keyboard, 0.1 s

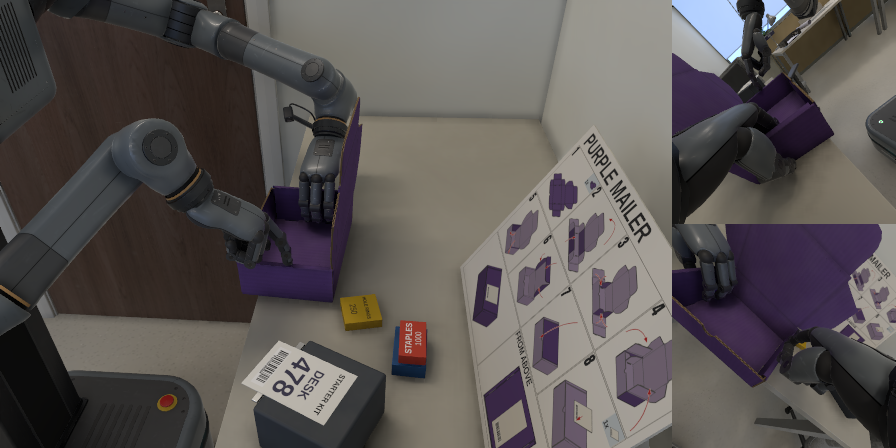R -148 536 638, -7 100 0, 100 7 -2, 0, tips 35 78 95, 30 111 120, 6 40 65, -13 37 59. L -53 593 852, -4 98 -19, 16 20 97, 16, tips 17 -30 123, 25 -63 125, 6 -63 125, -14 -62 121. Base. Camera 1394, -1 59 81, 100 2 0

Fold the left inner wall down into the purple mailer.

R> index 0 0 1 L> x16 thumb 1 -8 -3 index 0 5 -1 middle 0 2 0
